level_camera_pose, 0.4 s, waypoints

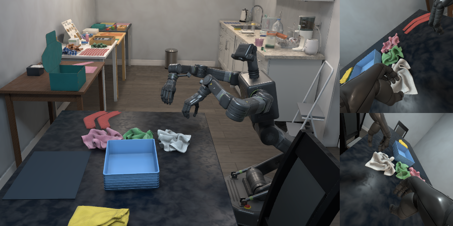R 21 731 2030, -3 100 -8, -33 -9 -94, 30, tips 15 25 124, 21 69 125, 4 69 125, -12 70 122, -28 71 109. L 138 730 1809, 0 100 0, 97 0 22, 30, tips 15 -25 125, 21 -70 125, 4 -70 125, -13 -70 122, -28 -72 110. Base. Camera 1632, 1 37 93, 100 -2 0
R505683757497600492467491406030t500500500i500500500m500500500r500500500l500500500 L534682702500600500597500522030t500500500i500500500m500500500r500500500l500500500 B500500500

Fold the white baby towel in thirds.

R505683757497600492467491406029 L533714703495599485599507509031r500501500
